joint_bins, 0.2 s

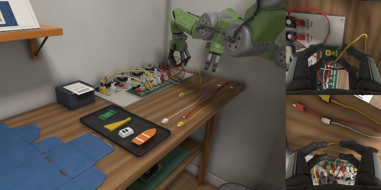R joints 3 -45 80 84 68 -148 -49, 403 -185 88, 12 12 -99, -34 94 7, 27, tips 18 -22 131, 18 21 131, -18 21 131, -18 -21 131. L joints -32 33 51 14 45 -106 69, 577 -165 91, 4 -25 -97, -100 -6 -3, 48, tips 19 31 147, 18 -33 146, -18 -10 143, -18 6 142. Torso joints 648. Base. Camera -28 831 416, 60 -69 -41, -75 -66 1

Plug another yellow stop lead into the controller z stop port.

128 128 128 128 128 128 128 54 128 128 128 128 128 128 128 128 128 128 128 128 125 139 116 125 118 129 126 98 128 128 128 128 128 128 128 128 128 128 128 128 128 128 128 128
